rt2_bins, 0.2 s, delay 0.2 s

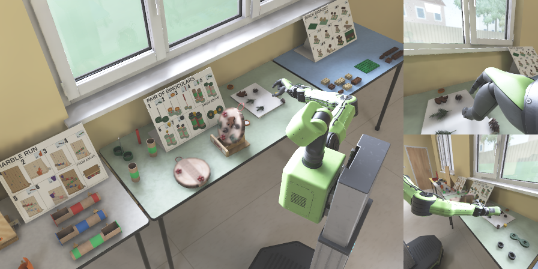R 508 -682 116, 70 8 -71, 43 -84 33, 23, tips 15 20 124, 15 73 125, 6 44 74, -10 41 66. Base. Camera -182 912 1480, 43 -57 -70, -83 -56 -6

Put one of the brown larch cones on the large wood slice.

0 122 121 124 139 126 119 194 128 128 128 128 128 128 128 128 128 128 128 128 128 128 128
